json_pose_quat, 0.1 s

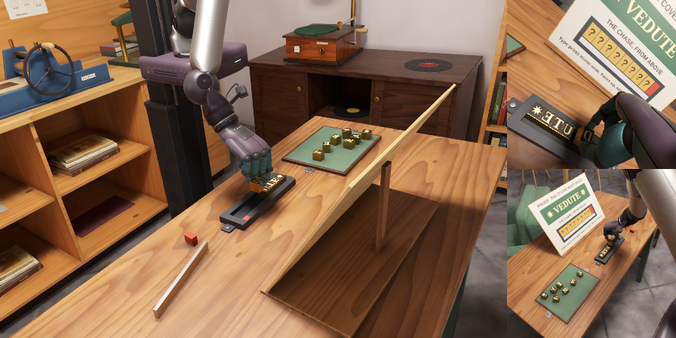R 520 -307 67, 0 0 -100, 100 3 0, 11, tips 15 28 124, 16 63 125, 7 45 63, -10 43 56, -22 41 51. Base. Camera 1025 -912 528, -57 67 -48, 79 61 -9
{"arm": {"position": [0.520, -0.307, 0.067], "rotation": [0.001, 0.697, 0.717, -0.003], "gripper": 0.011, "thumb": [0.015, 0.028, 0.124], "index": [0.016, 0.063, 0.125], "middle": [0.007, 0.045, 0.063], "ring": [-0.010, 0.043, 0.056], "little": [-0.022, 0.041, 0.051]}, "base": [0.000, 0.000, 0.000]}

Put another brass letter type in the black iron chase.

{"arm": {"position": [0.521, -0.308, 0.059], "gripper": 0.000, "thumb": [0.017, 0.046, 0.119], "index": [0.018, 0.046, 0.120], "ring": [-0.010, 0.043, 0.055], "little": [-0.021, 0.041, 0.051]}}
